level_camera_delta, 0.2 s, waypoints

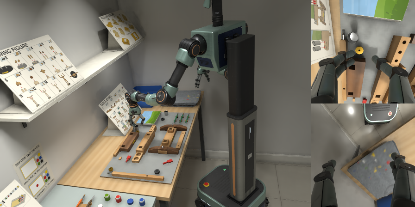R 285 829 2050, 0 100 0, -78 0 -63, 126, tips 0 -75 146, 12 74 147, -12 74 147. L -269 908 1620, 0 100 0, 97 0 -24, 40, tips 0 29 145, 12 -28 146, -12 -28 146. Base. Camera 992, -6 42 90, 99 15 0

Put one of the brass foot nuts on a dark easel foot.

R500500500500500500500 L491508500499506500501t500500500i500500500m500499500 B500500500
